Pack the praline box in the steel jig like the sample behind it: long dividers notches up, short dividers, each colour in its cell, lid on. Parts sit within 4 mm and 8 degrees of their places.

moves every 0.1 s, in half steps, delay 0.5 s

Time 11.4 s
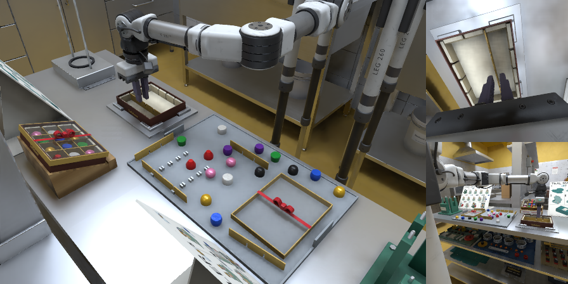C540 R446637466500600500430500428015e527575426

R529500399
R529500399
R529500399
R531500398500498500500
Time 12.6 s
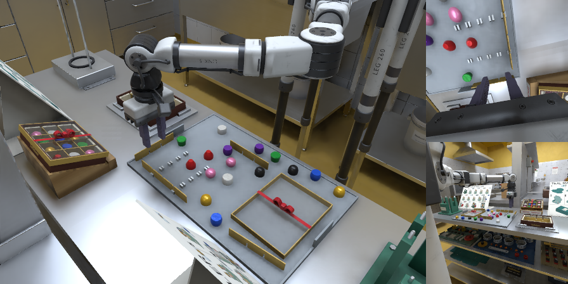C540 R465634405500600500431500428036e556574411

R500510498
R500502500
hold
hold
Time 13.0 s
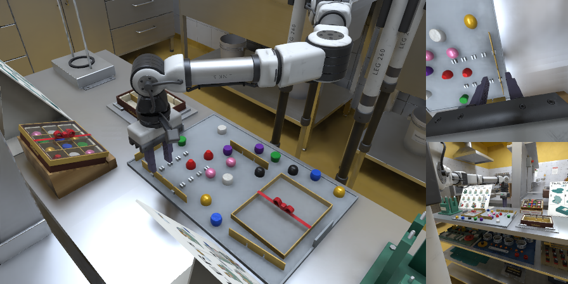C540 R470637390500600500431500428036e557577410

hold
hold
R502512500500500500478
R502526500
R502532500
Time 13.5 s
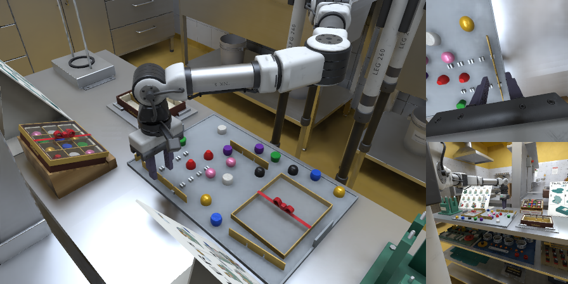C540 R470640389500600500431500428036e557577410

R500528500e500522500
R500516500
hold
R500496500500502500500
R500500500500502500486
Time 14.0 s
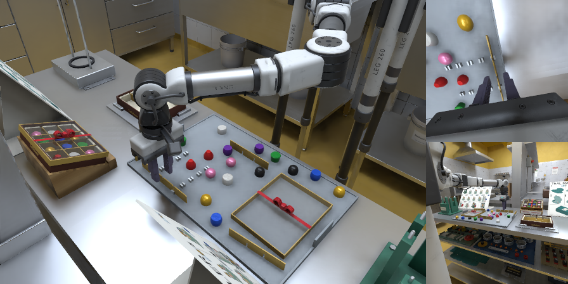C540 R470644389500600500431500428014e558579410

hold
hold
hold
hold
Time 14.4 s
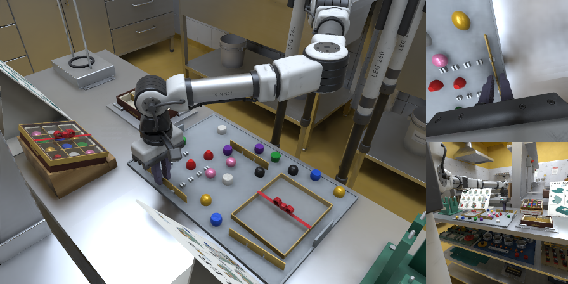C540 R470646389500600500430500428014e558581410

hold
R500478500
R500454502
R498428514
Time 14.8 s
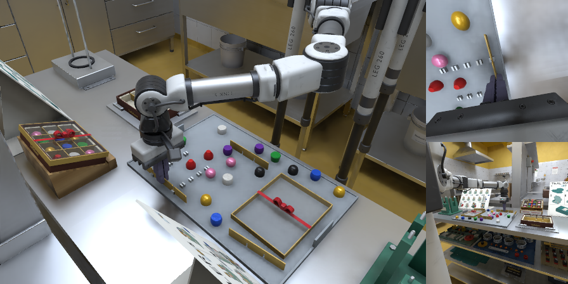C540 R470646389500600500430500428002e558582410

R495420532
R489442563498500498500
R482474592
R480496608
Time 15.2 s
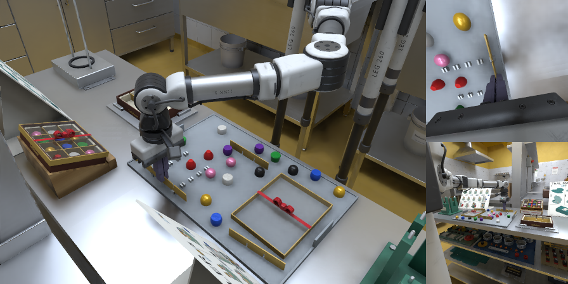C540 R470641389500600500430500428001e558579410

R480500608500500498500
R482500608498500498500
R482500608
R479500610
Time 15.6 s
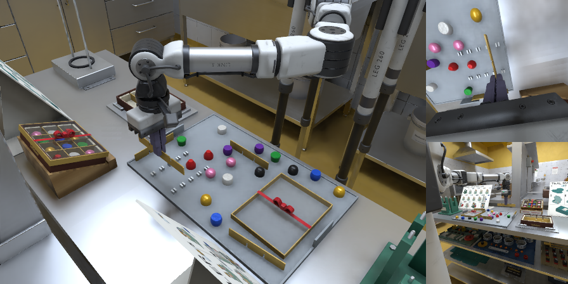C540 R468630401501600499430500428001e557573411

R480500608500500498500
R480500608498500498500
R482500608498500498500
R482500608
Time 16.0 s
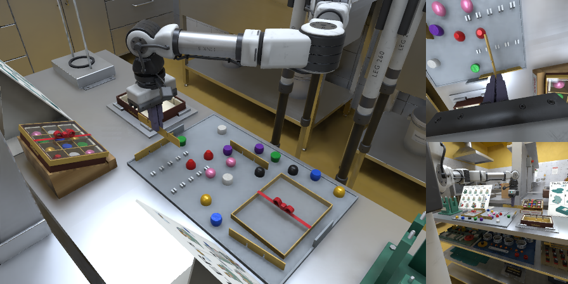C540 R464630424502600498430500428001e552571413

R480500608500500498500
R480500608498500498500
R483502601
R488514571
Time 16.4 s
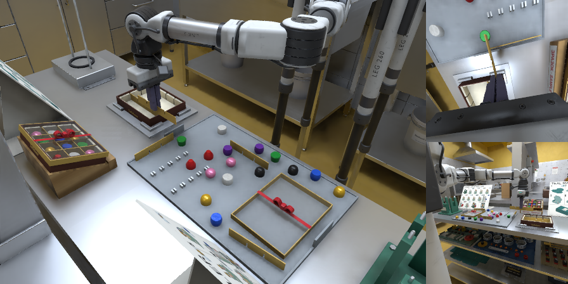C540 R459630447503600497430500428001e542570417

R494524537
R498522514
hold
R500502500
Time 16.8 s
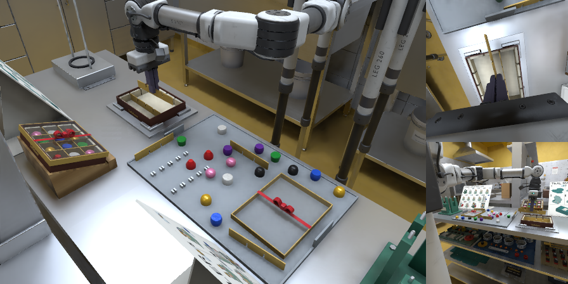C540 R455630469504600496430500428001e529569425

hold
hold
hold
hold
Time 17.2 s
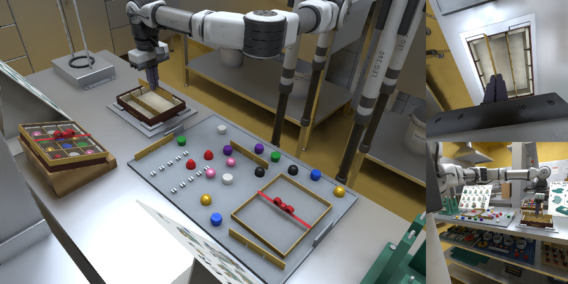C540 R454634474504600496430500428001e526571427

R500508500
R500514500
R500516500
R500512500
R498508502
R495506503
R498508502503500505500
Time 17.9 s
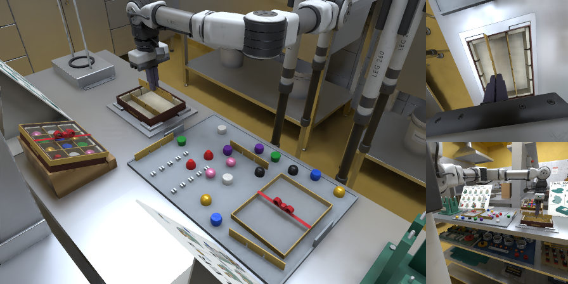C540 R454635474504600496430500428001e526572427

R500510500507500507500
R502510498507500507500
R502512498
R500520498
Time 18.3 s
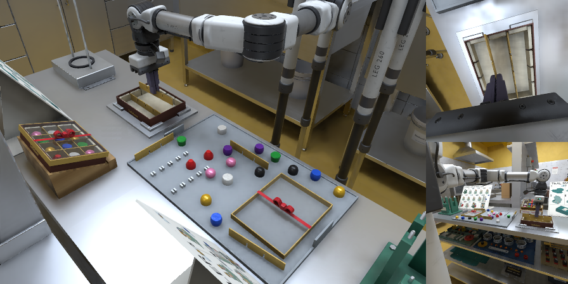C540 R454637475504600496430500428001e526573427

R500526500
R500524500
R500518500
R500512500
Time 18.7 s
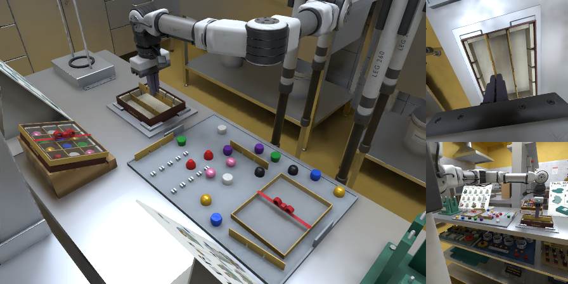C540 R454639475500600500430500428001e529575425

R500508500
R500504500
hold
hold
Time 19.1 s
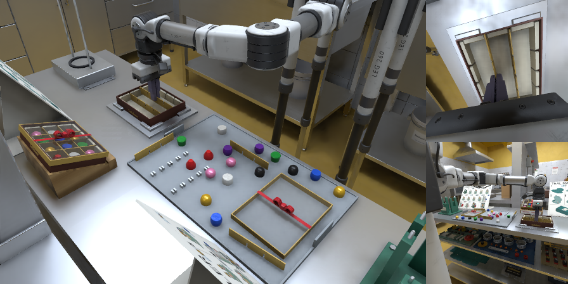C540 R454644474500600500430500428001e528577425

R500502500500500500513
hold
hold
hold
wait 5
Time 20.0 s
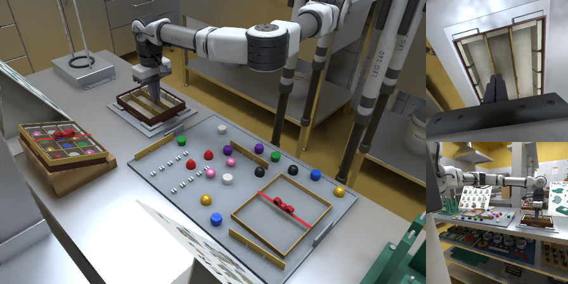C540 R454645474500600500430500428001e528578425

hold
R500478500
R500456498500502500522
R502444486500512500500
R503448472500522500500
R505468460500532500500
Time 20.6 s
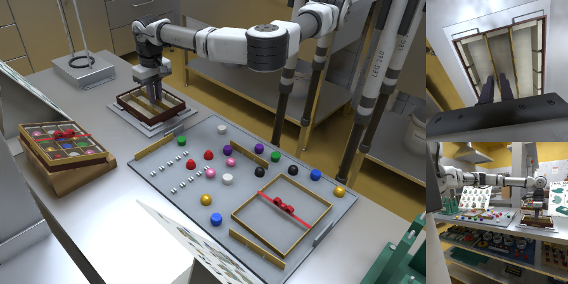C540 R454645474500600500430500428014e528578425

R506488454500536500500
R506500454500538498500
R504500454500538498500
R504500454500538500500
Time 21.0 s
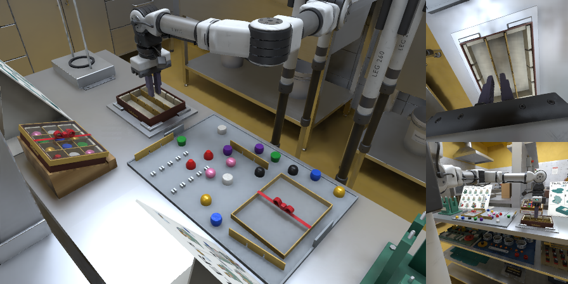C540 R454635472500600500425500434021e530573424

R506500454500538500500
R506500454500538500500
R506500454500538500500
R506500454500540500500
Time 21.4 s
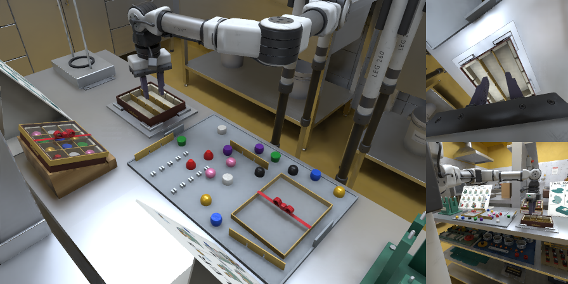C540 R455634462500600500410500457036e535572421

R506500454500540500500
R504500454500538500500
R504502454500538500500
R506502454500538500500
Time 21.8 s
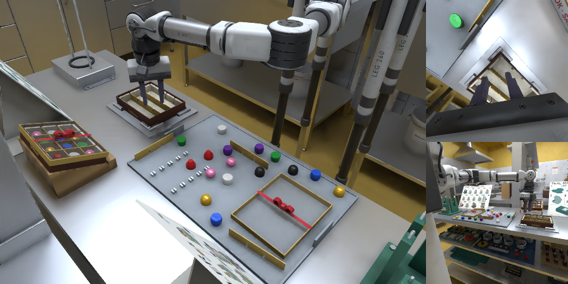C540 R457634453500600500401500483036e540573418

R506500454500538500500
R506500454500538502500
R506500454500538502500
R506500454500538500500
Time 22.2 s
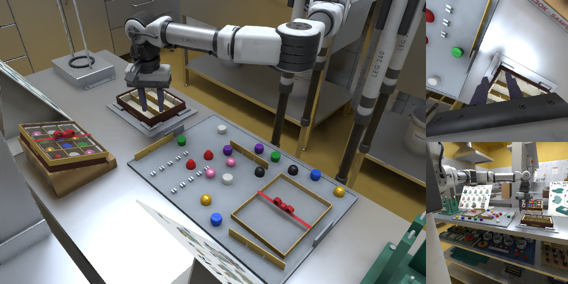C540 R458634443500600500401500512036e543574416

R504500454500538500500
R504506454500538500500
R505512456500536500500
R506524466500528500500
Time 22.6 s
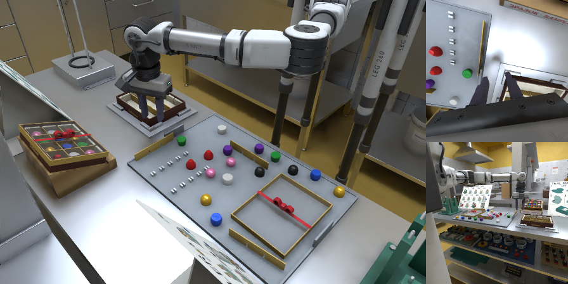C540 R459634433500600500408500539036e547574414

R503532480498518500500
R499526492
R498512498500502500500
hold
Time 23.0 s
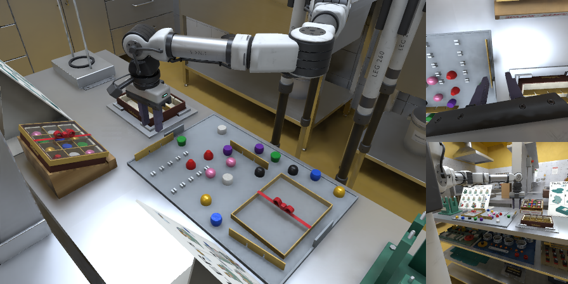C540 R460635424500600501422500562036e550575413

hold
hold
hold
hold
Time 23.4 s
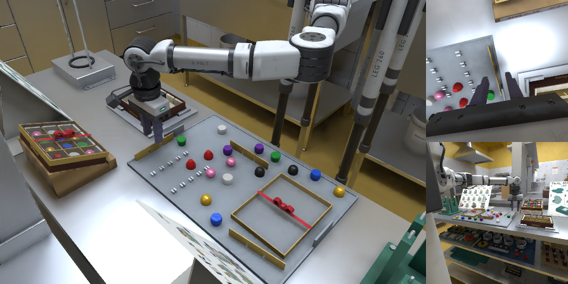C540 R460640421500600500427500568036e550578413

R502514498500500500478
R503526496
R503532496
R500526498
R500516500
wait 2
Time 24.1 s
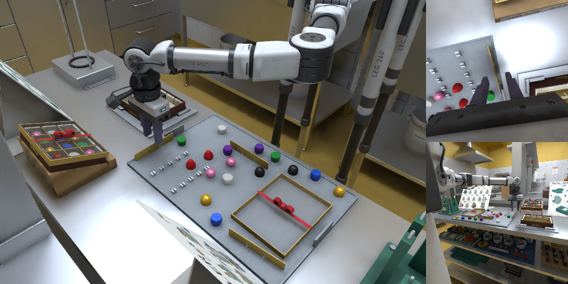C540 R461642421500600500427500568036e550579413

R500500500500500500486
hold
hold
hold
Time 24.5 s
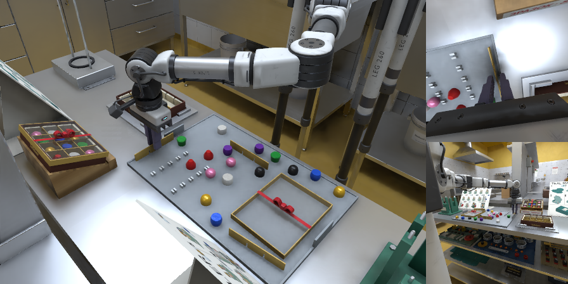C540 R461646420500600500427500568014e550581413

hold
hold
R500480500
R500458502
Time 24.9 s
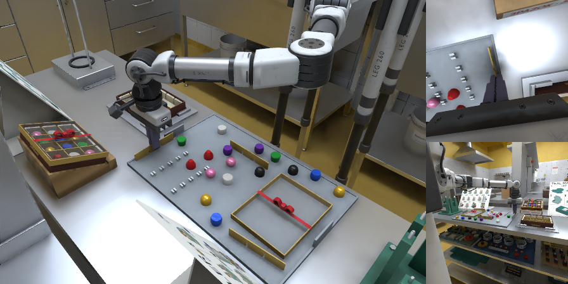C540 R461646420500600500427500568001e550581413

R498432512
R491420527
R482440558498500502500
R473472585
R471494601498502502500
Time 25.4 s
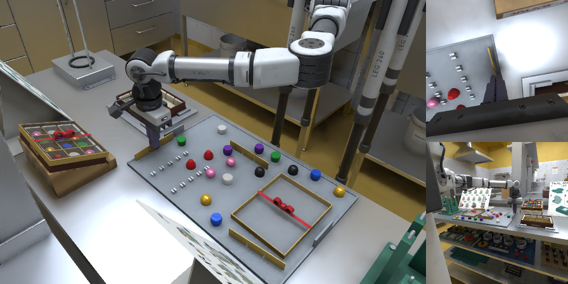C540 R461643420500600500427500568001e550579413

R469500600
R469500600498500502500
R469500602498500502500
R470500603498502502500
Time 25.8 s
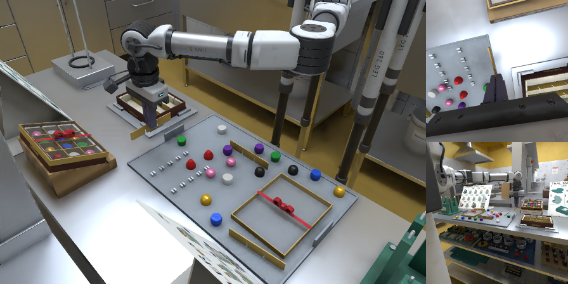C540 R458630429499600499427500568001e546572415

R471502601500502502500
R469502598499502504500
R470504592
R481514566498500502500
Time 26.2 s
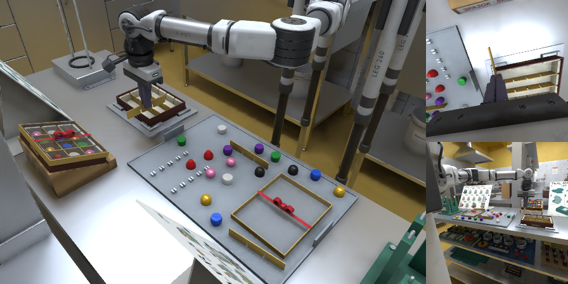C540 R451630450498600498427500569001e535571421

R490524535
R496520511
R500510502
hold
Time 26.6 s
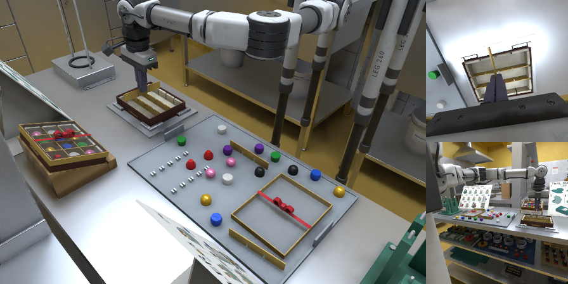C540 R445630471496600496428500570001e524571429

R500502498
hold
hold
hold
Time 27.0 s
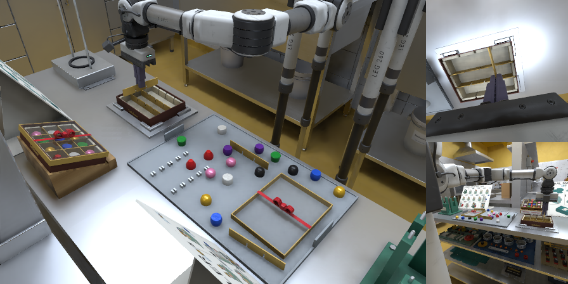C540 R443634478496600496428500569001e521572432

R500504500
R500510500
R500514500
R500512500
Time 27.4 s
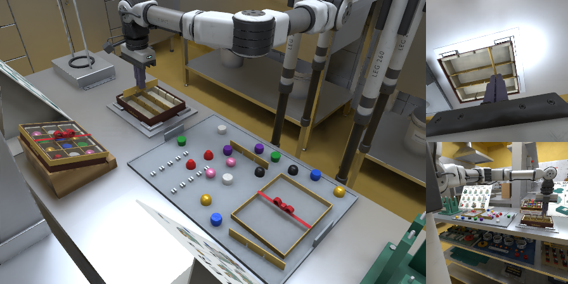C540 R443634478496600496428500569001e521572432

R502508502
R504506503
R504506503505500497500
R502508500507500493500
R498510498507500493500
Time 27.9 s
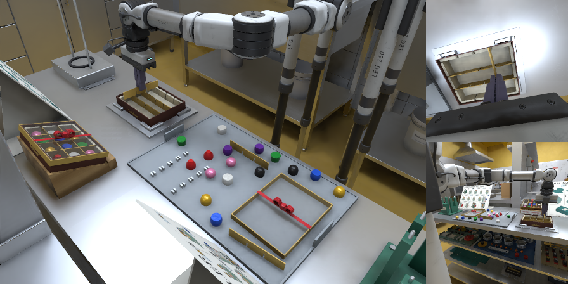C540 R443636478496600496428500569001e521573432

R498514500
R498518500
R500524500
R500524500
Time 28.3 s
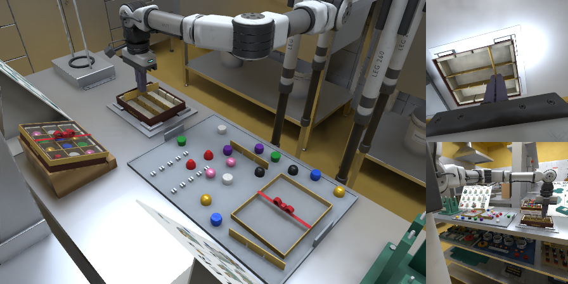C540 R443638478498600498428500569001e521575431

R500520500
R500514500
R500508500
hold
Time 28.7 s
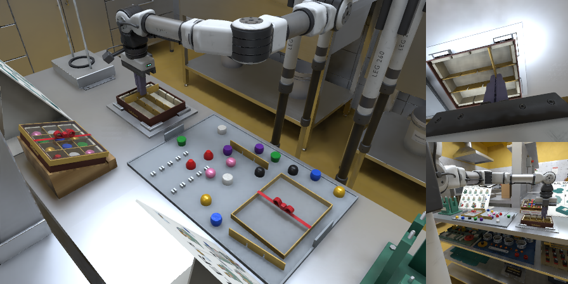C540 R443641478500600500428500569001e520577432

hold
R500504500500500500513
hold
hold
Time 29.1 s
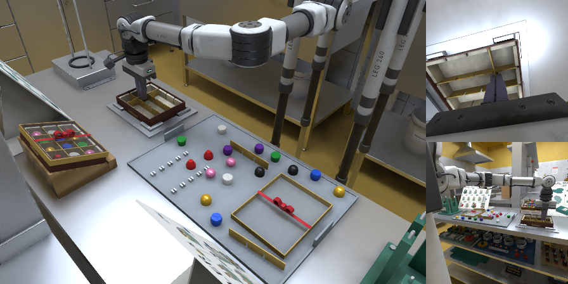C540 R443645478500600500428500569001e520579432

hold
hold
hold
R500498500
hold
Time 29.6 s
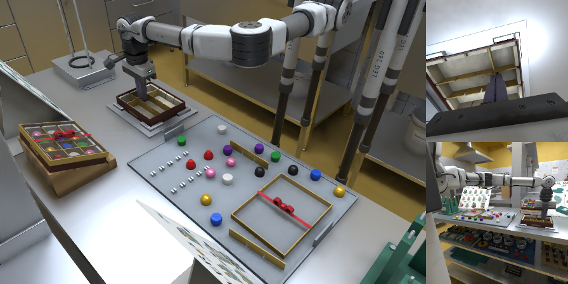C540 R443645478500600500428500569014e520579432

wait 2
R500476500
R502454498500498500510
R521444483500490500500
R542450467500478500500
R557468451500468500500
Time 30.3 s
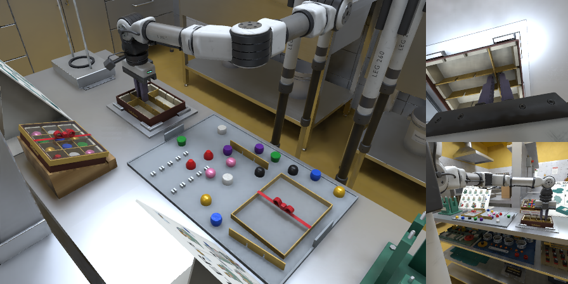C540 R443645478500600500428500569014e520579432

R566490446500462498500
R568500445500460498500
R570500445500462500500
R570500443500462500500
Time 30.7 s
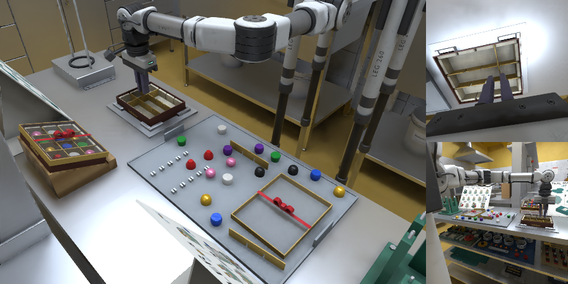C540 R447635475499600500423500564015e525573428

R570500443500462498500
R569500443500460498500
R569500443500460500500
R569500443500462500500
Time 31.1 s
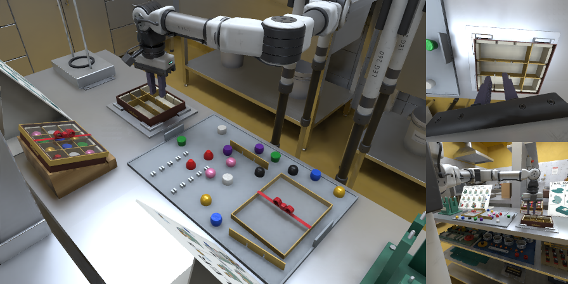C540 R462634463500600500408500540024e540571418

R570500445500462498500
R570500445500460498500
R570500443500460498500
R569500443500462500500
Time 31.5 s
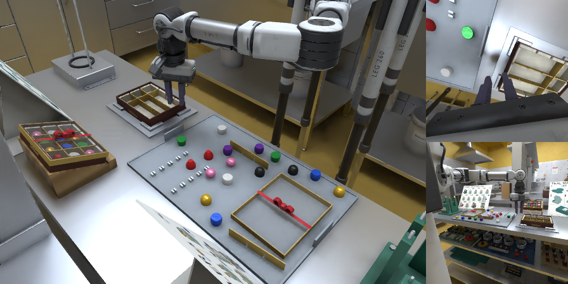C540 R476634451499600500401499512024e557570411

R568500445500462500500
R568500445500462500500
R570500443500462498500
R570500443500460498500
